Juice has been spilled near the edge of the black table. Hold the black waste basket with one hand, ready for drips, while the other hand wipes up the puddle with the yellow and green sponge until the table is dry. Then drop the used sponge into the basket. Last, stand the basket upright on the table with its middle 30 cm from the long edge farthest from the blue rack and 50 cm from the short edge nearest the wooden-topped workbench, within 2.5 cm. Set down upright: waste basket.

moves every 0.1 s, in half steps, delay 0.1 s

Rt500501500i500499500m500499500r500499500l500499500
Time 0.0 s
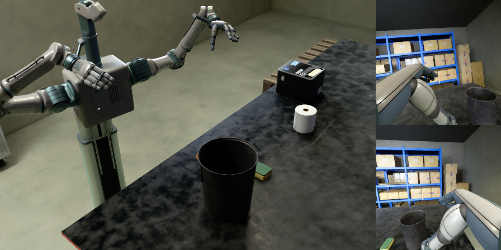C533 R422670583577564503534463413093t515490622i521603619m504605623r487605619l472601598e305691575 L532675669497564424430554548093t515510622i521397619m504395623r487394619l472398598e474728746

R503502495499500498500t500512500i500489503m500488500r500488500l500492504
R510502490497498497500
R519506479495496497500t500511500i500492502m500489500r500489499
R529512469491494495500t500510500i500491502m500490500r500491499l501495502
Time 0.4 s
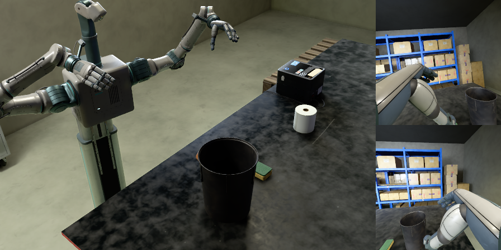C533 R424670581578563503534462414079t515500622i521594622m504595623r488594620l472595602e305691574 L531675669497564424430554548093t515510622i521397619m504395623r487394619l472398598e474728746

R542524463484488493500t500505500i500490501m500499500r500493500l501493503
R554534459480484491500t501518499i499484501m500497500
R563544460478480492500t500501500i500498500m500497500l500499500
R568552463477476493500t500499500i500503500l500499500
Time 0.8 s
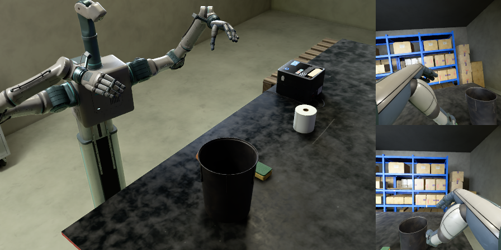C533 R436677572581559503541448425055t515514622i521580623m504589623r488587619l472588605e307695571 L531675669497564424430554548093t515510622i521397619m504395623r487394619l472398598e474728746

R572556465474474493500t500505499i500499500m500496499
R572554465472474494500t501521496i500489500m500494499
R571552464473474496500t500498500i500502500m500500499l500499501
R567550462472474497500m500502501l500500501
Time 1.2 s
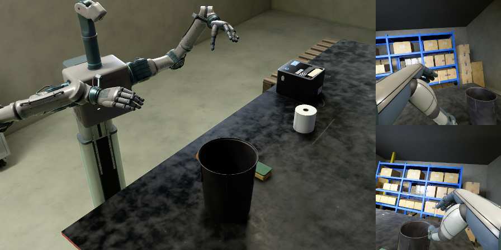C533 R452688564582556508551433447042t516523620i521577623m504583622r488586620l472587605e315697565 L532675669497565424430554548093t515510622i521397619m504395623r487394619l472398598e474728746

R564546461469474497500m500503501
R562540463468476498500
R558538464467476501500
R553534467468478502500
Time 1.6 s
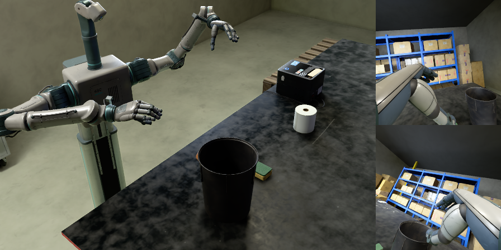C533 R464697557581557510558423472061t515510622i521586623m504586623r488586620l472587605e323698561 L531675669497565424430554548093t515510622i521397619m504395623r487394619l472398598e474728746

R550530470467480504500
R550532473465480505500
R547530472467480506500e566466496
R547530472468480508500
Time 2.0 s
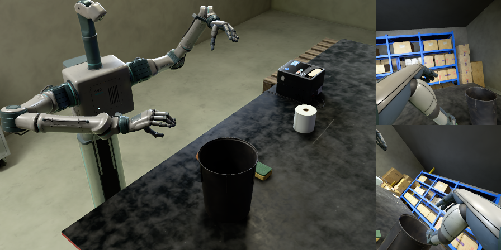C533 R475704551578562508562422501062t515509622i521586623m504586623r488586620l472587605e336693558 L532675669497564424430554548093t515510622i521397619m504395623r487394619l472398598e474728746

R546526474466482509500
R544528475468482511500
R544526475467482514500
R544526475467484514500
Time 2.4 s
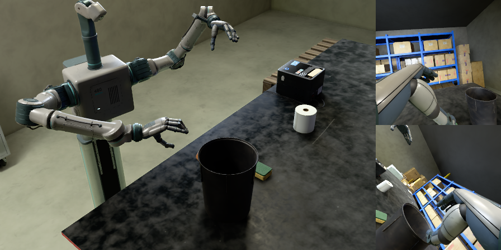C533 R485710544573569502565430530062t515509622i521586623m504586623r488586620l472587605e352687558 L532675669497564424430554548093t515510622i521397619m504395623r487394619l472398598e474728746

R544526478468486515500
R541528477468488518500
R538522480471488515500
R532518482476492512500
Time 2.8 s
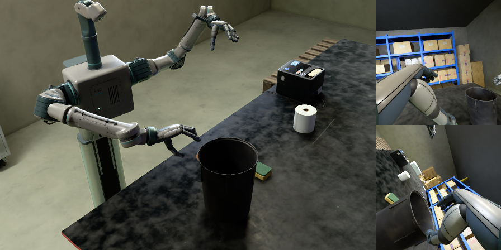C533 R495716539564577491568451554062t515509622i521586623m504586623r488586620l472587605e372685563 L532675669497564424430554548093t515510622i521397619m504395623r487394619l472398598e474728746

R523516487482494509500
R515508493489496506500
R506504495495498504500
R502502496
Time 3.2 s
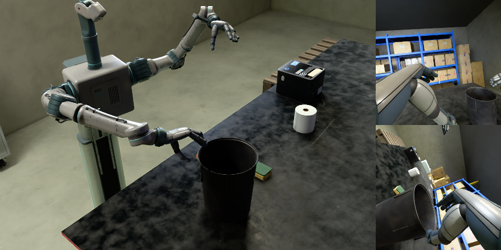C533 R498718536560579485568460561062t515509622i521586623m504586623r488586620l472587605e379686565 L532675669497564424430554548093t515510622i521397619m504395623r487394619l472398598e474728746

hold
R500500500
Rt500501500i500502500m500499500r500499500l500499500
R503504503499502498500t500512500i500491500m500488500r500488500l500489503
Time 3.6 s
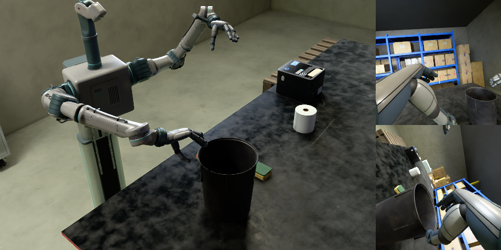C533 R498719536560579485568460561062t515509622i521586623m504586623r488586620l472587605e380686565 L532675669497564424430554548093t515510622i521397619m504395623r487394619l472398598e474728746

R508514507499506498500l500490502
R514528512500508500500i500491500m500487500r500488500l500492502
R519544518500512500500t500505500i500494500m500494500r500493500l500490501
R519554518500512500500i500491500m500494500r500494500l500495501
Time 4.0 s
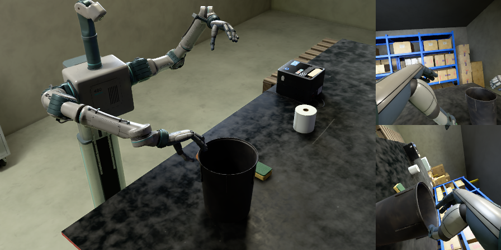C533 R501723538559579482571460558039t515521622i521577623m504573623r488574620l472577607e380686565 L531675669497564424430554548093t515510622i521397619m504395623r487394619l472398598e474728746

R516556513500510500500t500503500i500491500m500495500r500495500l500494500
R509554508
R503550503500502500500t500505500
R500542500t500502499i500498499
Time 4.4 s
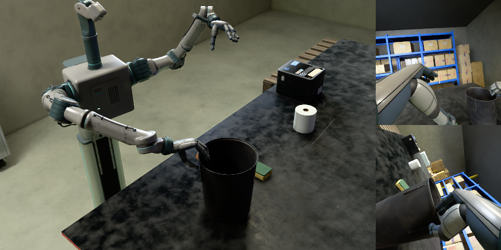C533 R503735540558579479574460553029t515524622i521568623m504567623r488568620l472570608e380689564 L532675669497564424430554548093t515510622i521397619m504395623r487394619l472398598e474728746

R500528500t500507498i500496499m500498499
R498516501t500502500i500500499m500500499
Ri500501500
hold
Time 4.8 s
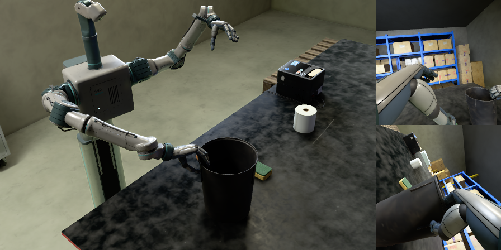C533 R503741540558579479574460553023t515529621i521566622m504566622r488568620l472569608e380693563 L532675669497564424430554548093t515510622i521397619m504395623r487394619l472398598e474728746

hold
Ri500500501m500500501
Rt500504500i500502501m500498501r500496500l500495500
Rt500505500i500501500m500496500r500494500l500494500
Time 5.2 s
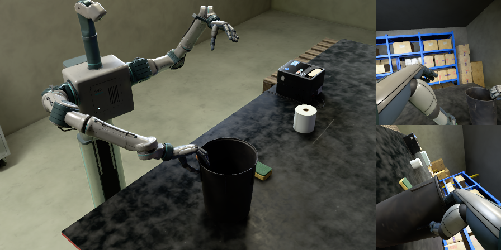C533 R503741540558579479575460553024t515528622i521569623m504567623r488567620l472569608e380693563 L532675669497564424430554548093t515510622i521397619m504395623r487394619l472398598e474728746

Rt500505500m500495500l500494500
Rt500505500m500494500r500494500l501496500
Rt500505500m500495500r500494500l500497500
Rm500495500r500494500l500496500
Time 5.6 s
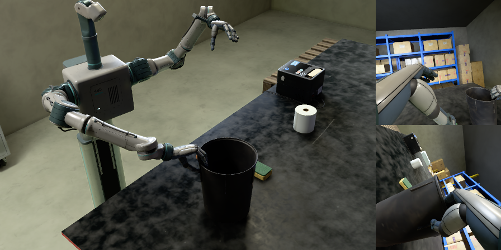C533 R503741540558579479575460553016t515534622i521569623m504561623r488560620l472562608e380693563 L532675669497564424430554548093t515510622i521397619m504395623r487394619l472398598e474728746

Rt500504500m500495500r500494500
Rt500499500m500495500r500494500l500496500
Rm500495500l500496500
Rt500506498i500497500m500499500r500503500l501500500
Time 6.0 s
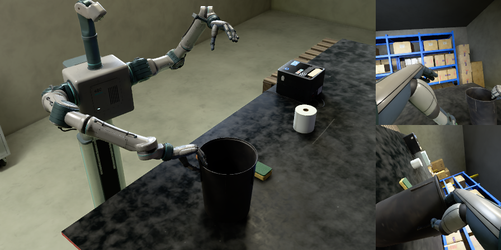C533 R503741540558579479574460553012t515535623i521569623m504555623r487554620l472558608e380693563 L532675669497564424430554548093t515510622i521397619m504395623r487394619l472398598e474728746

Rt502521492i500489498m500497498
Rt504532484i500482496m500494496
Rt505535479i500481494m501492495
Rt505531481i500488496m501492495r501496498l500496499
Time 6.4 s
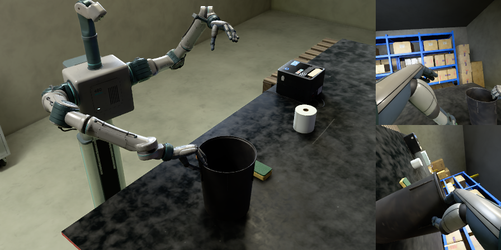C533 R503741540557579479575460553001t516541621i521559621m504553622r487558620l473560608e380693563 L532675669497564424430554548093t515510622i521397619m504395623r487394619l472398598e474728746

Rt505531481i499494498m501490495r501489496l500493499
Rt504530482i499496499m500489495
Ri499494499r501492497l500496499
Ri500493498
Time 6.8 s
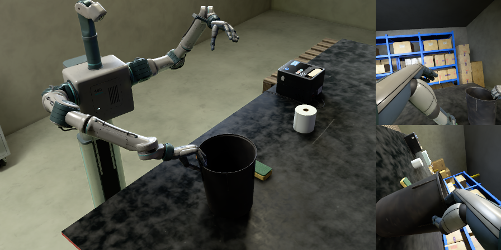C533 R503741540557579478575461553000t516542621i520559621m504552622r487555619l473556607e381693563 L532675669497564424430554548093t515510622i521397619m504395623r487394619l472398598e474728746

Rt504531481i500491497m501490495
Rl500501500
R500494500
Ri500493498l501501500
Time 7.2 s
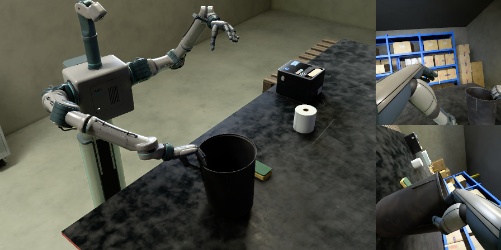C533 R503741540557579478575461553000t516542621i520558621m504552622r488555619l473558607e381693563 L532675669497564424430554548093t515510622i521397619m504395623r487394619l472398598e474728746

hold
R498498501
hold
R498496501t503531482i500493498m501489494l500499500 L498496501
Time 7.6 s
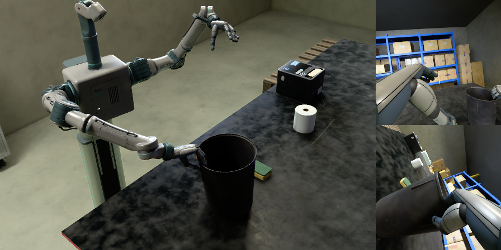C533 R503741540557579478575461553000t516542621i521558621m504552622r488556619l473559607e381693563 L532675669497564424430554548093t515510622i521397619m504395623r487394619l472398598e474728746

R500484500e499486498 L498486501e500486500
R500466500e500468500 L500470500e500470500
R498450501e497458500 L498456501e500458500
R497448503e496458498 L498452501e504454499
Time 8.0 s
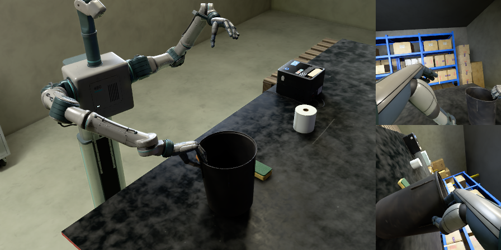C533 R503736540557579478575461553000t516541621i521558621m502552622r488556619l473559607e381688564 L532670669497564424430554548093t515510622i521397619m504395623r487394619l472398598e474724746

R498450501e496460498 L498454501e504456499
R500462500e497466497 L500462500e500462500
R500476500502500496500e499476496 L500478500e494474502
Re498494494
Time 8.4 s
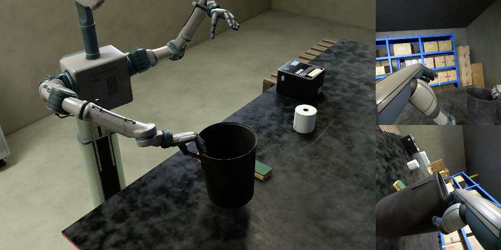C533 R503726540558579479575460553000t516541621i521558621m502552622r488556619l473559607e381678564 L532661669497565424430553548093t515510622i521397619m504395623r487394619l472398598e474714746

R498498501500500497500
R500498500i500494498m503488493l499498500
hold
hold
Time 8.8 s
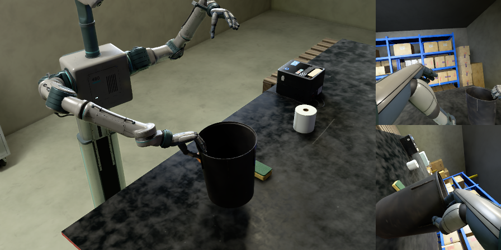C533 R503726540558579478575460553000t516541621i521558621m501552622r488555619l472558608e381678563 L532661669497564424430554548093t515510622i521397619m504395623r487394619l472398598e474714746

R493498511500498497500 Lt500497501i500502501m500501500r500502500l500501501
R486498527500494497500t503531482l501498499 L498498501t500491501i500504501m500502500
R475496546500490497500 Lt500497500i500501500m500501500
R465496564499486498500 Lt500494501i500503501m500502501
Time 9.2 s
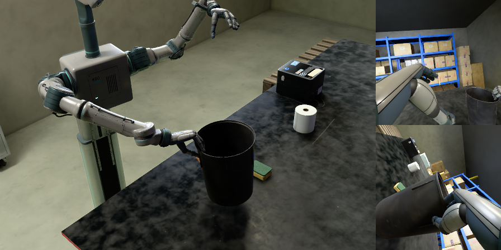C533 R501727544558579480573460555000t516541621i521558621m502552622r488555619l472557607e379677563 L532661669497564424430554548092t515505623i521399620m504396623r487396619l472399599e474714746

R457498581500484500500m503487493l500501500 Lt500504499i500498500m500501500
R453498592500482500500 Lt500504499m500500499
R451498596500480500500 Lm500499499
R452500593502480499500m499489494 Lm500499500
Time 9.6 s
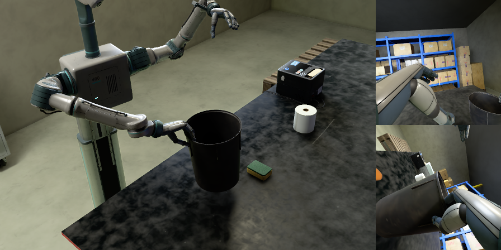C533 R490727565559579487565462566000t517542621i521558621m506552622r488556619l473559607e367672561 L532661669497564424430554548093t515507622i521398620m504397622r487396619l472400599e474714746

R450500594502480499500
R452500593500480500500
R453500594500480500500t503530483i500494499m504486492r500493497
R453502594500480500500
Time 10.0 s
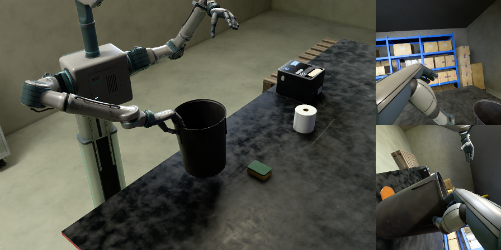C533 R481728583560580494556463574000t515542621i521558621m501552622r488555619l472559607e360670560 L532661669497564424430554548093t515508622i521398620m504396623r487396619l472400599e474714746

R452500593500480500500
R450500594502480499500
R452500593502480499500
R453500592500480500500 L499502498
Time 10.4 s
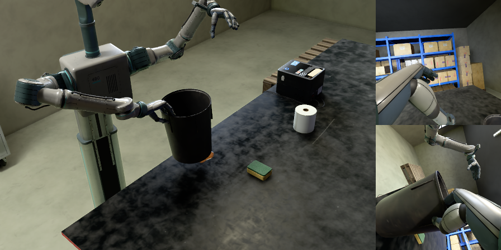C533 R469729606560580503544464583000t515541621i521558622m503552622r487556619l472558607e355668561 L532661669497564424430554548093t515508622i521398620m504396623r487396619l472400599e474714746

R452500593501480502500 L503510495502502496500
R452502593501480502500e505484509 L506520488502504493500
R452502593500480500500e506486508 L510538477506510488500
R453502594500480500500e513496503 L515558465509514482500
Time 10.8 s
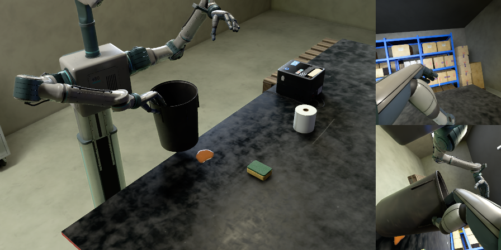C533 R459730624557581510533466588000t515541621i521558622m503552622r487555619l472558607e355665562 L532664667498566425434555550093t515508622i521398620m504396623r488396619l472400599e473714746

R456508586503482500500e517506499 L519572457511516478500
R462520577503484500500e526516494 L521580450513518474500
R471540559502490499500e533538486 L523582448513520474500
R480560542t502531482i499494498m502486491l500502500e536560478 L523586446513520474500
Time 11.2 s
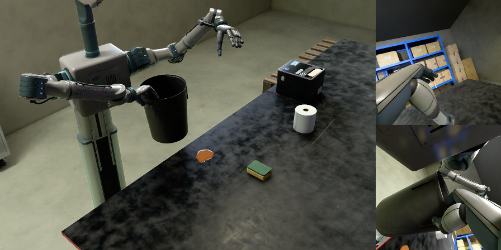C533 R449735644555582516522467592000t515541621i521558622m503552622r487556619l472558607e362666562 L538683656500573432454561565093t515508622i521398620m504396623r487396619l472400599e475719744

R490582523e536580474 L521586447513518474500
R496596511502502499500e533600474 L521586447514520473500
R498612510503504497500e528618475 L521584450514520473500
R499606508504506499500m501487492r502492497l500502500e517618483 L521582450513518474500
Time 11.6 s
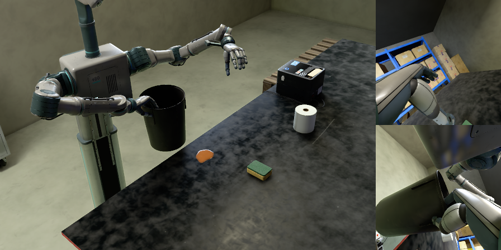C533 R448756648555582516523467592000t515541621i520558621m505552622r487556619l472560607e369685557 L543702645506579439477560576093t515508622i521398620m504396623r487396619l472400599e479720741

R496604508503506500500e509616492 L520586448511520473500e512498493
R495604509502506499500e499616498 L520586448511520473500e526492479
R492602509502508499500m503484490l500502500e488616507 L521584450514520473500e531490475
R489602509502510499500e476614514 L521582450514520473500
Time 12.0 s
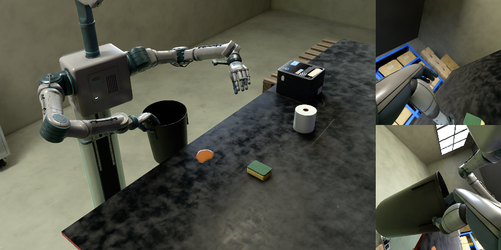C533 R447776649555582514527467591000t515541621i520558621m502552622r488555619l472562607e371704557 L547719635512582445498556583093t515508622i521398620m504396623r487396619l472400599e483719738

R488600507502510499500e466612522 L520584448511518473500
R486600508502510499500m501486491e460608530 L519586447511518473500
R489592506502510499500e458596534 L520584448511520473500
R492586506502508499500e457586539 L519584447511520473500
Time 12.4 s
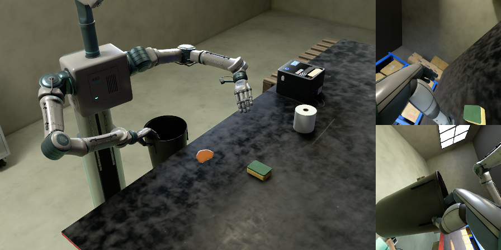C533 R445801651557582509534467588000t516542621i520558621m505552622r488556620l472564607e364732563 L553740622522584451524544586093t515508622i521398620m504396623r487396619l472400599e493712729

R497572503502508499500m500486492e460568537 L519578454511518476500
R496562501502508499500e465558536 L520572461512516477500e545394428
R501552494502506499500e471546531 L524574463513514474500e539416412
R508540488502504499500e479534525 L518582452513518474500
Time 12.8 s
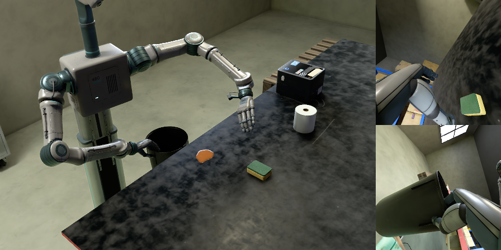C533 R445816651557582506539467586000t515542621i520558621m504552622r488556620l472564607e358744570 L558757613531584456542530586093t515508622i521398620m504396623r487396619l472400599e503692714

R517528483t502530483i500495499m501485491r500491496e489524519 L520576451511518476500
R524516478e499514511 L516574456511516478500
R522506480e502504506 L512556467508512481500
R514502486i500493498m500486492e501502504 L507536479504510486500
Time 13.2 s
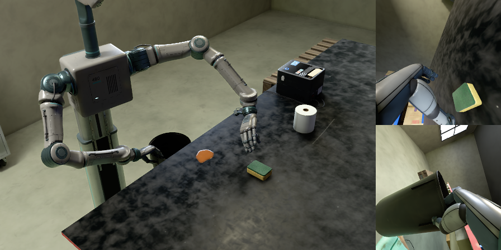C533 R449820647557582505539467586000t516541621i521559622m505552622r487555619l472564607e357747572 L561771604538582458554517582093t515508622i521398620m504396623r487396619l472400599e507692699

R508498494e498504504 L502516490502506493500
R503496497502502499500e495506504 L500506497
Re494506502
Re493506503
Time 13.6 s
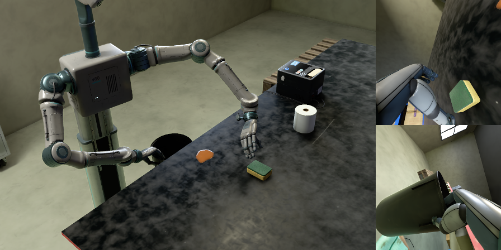C533 R451821646557582505540467585000t515541621i521558621m504552622r487555619l472564607e359746572 L562775602541581458558513580093t515508622i521398620m504396623r487396619l472400599e508694693

Re494506505 L500498500
Re494506505
Re494506505
Re492506506
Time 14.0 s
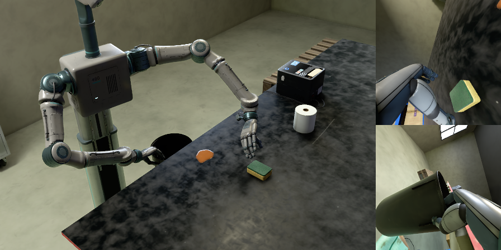C533 R451821646557582505540467585000t515541621i521558621m504552622r487555619l472564607e359746572 L562775602541581458558513580093t515508622i521398620m504396623r487396619l472400599e508694693

Re492506506
Ri500495498m501486491e493506503
Re493506503
hold
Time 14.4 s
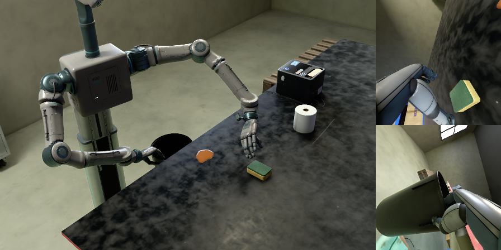C533 R451821646557582505540467586000t515541621i521558621m504552622r487555619l472564607e359746572 L562775602541581458558513580093t515508622i521398620m504396623r487396619l472400599e508694693

hold
L503510497t500494500i500504501m500505500r500505500l500503502
L507522492500502500500
L513540484500504500500t500494500m500505500r500505500l500503502
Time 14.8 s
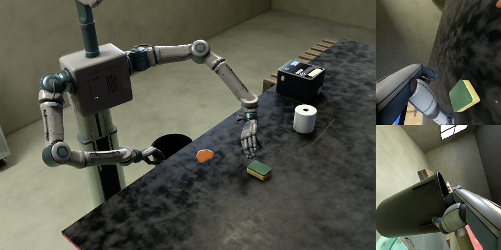C533 R450821646557582505540467586000t516542621i521559621m504552622r487555619l472564607e359746572 L563776602541581458558513580091t515505622i521400620m504399623r488399620l472401600e508695692

L516554482500504500500t500496500i500500501m500505500r500504500l500504502
L515558483500504500500t500496500i500497499m500501500r500502500l500502501
L512554486t501482500i500505501m500505500r500502500l500502501
L510544490t500499500i500503501m500502500
